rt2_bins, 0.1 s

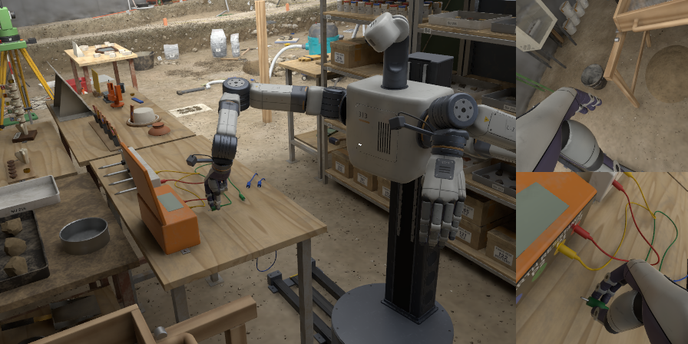R 531 -310 852, 12 23 -97, -18 -95 -25, 8, tips 14 35 124, 24 57 126, 6 59 125, -10 43 56, -22 41 51. L 481 414 1074, -8 -14 -99, -83 -53 14, 96, tips 15 12 123, 21 -106 124, 4 -106 125, -13 -107 122, -28 -104 102. Base. Camera 1257 889 1600, -55 -73 -42, -78 63 -7

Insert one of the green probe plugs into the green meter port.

0 139 126 128 128 128 123 255 128 128 128 128 128 128 128 128 128 128 128 128 128 128 128 128 128 128 128 128 128 0 128 128 128 128 128 128 128 128 128 128 128 128 128 128 128 128 128 128
